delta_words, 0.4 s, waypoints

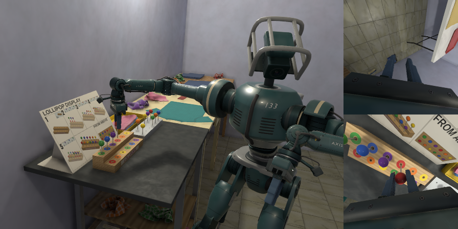R -237 510 1259, 0 100 0, -45 0 89, 25. L 322 478 668, -38 82 -42, -54 -57 -61, 28. Base. Camera 659, 2 33 94, 100 -7 0

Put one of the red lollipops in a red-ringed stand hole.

R down 7 near 1 close 5 L right 0 tipaway 0 B500500500
